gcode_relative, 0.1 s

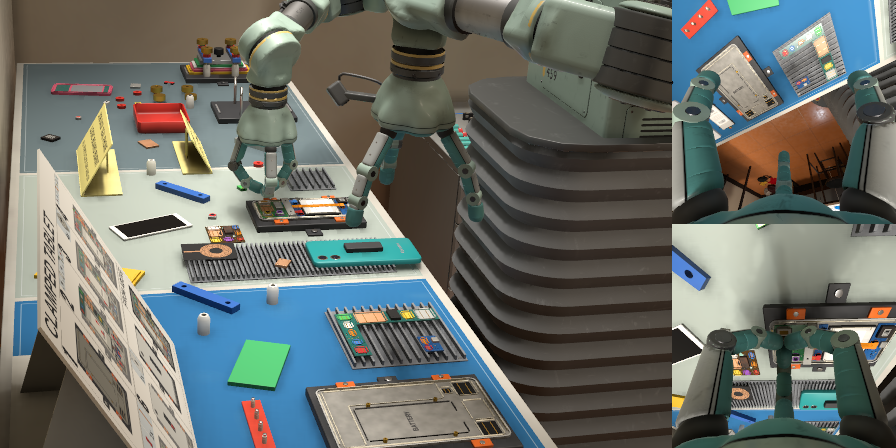R 485 -229 35, 0 0 -100, -86 51 0, 3, tips 0 -10 132, 8 5 132, -8 4 132. L 410 262 221, 0 0 -100, 0 -100 0, 142, tips 0 82 147, 71 -41 147, -71 -41 147. Base. Camera 786 1410 696, -23 -89 -39, -97 22 6

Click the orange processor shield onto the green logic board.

T1 G91 G1 X0.5 Y8.5 Z5.1 A0.0 B0.0 C-3.6 S25.8
T1 M100 (thumb) 0.0 0.3 -0.9
